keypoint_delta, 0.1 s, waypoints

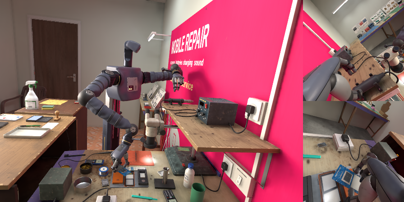R -116 571 816, 9 99 -4, -63 3 -78, 26, tips 16 19 107, 17 75 108, 7 45 63, -10 43 56, -22 42 51. L 192 161 1230, 4 94 -34, -9 34 94, 46, tips 15 -16 124, 24 -77 126, 6 -77 125, -10 -40 66, -21 -39 59. Base. Camera 630, 2 21 98, 100 -9 0

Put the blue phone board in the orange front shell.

R506501495491501484503500514t500509497i502489496m500500500r500499500l501499500 L501500501499499495498502503t500500500i501500500m500500500r500500500l500500499 B500500500
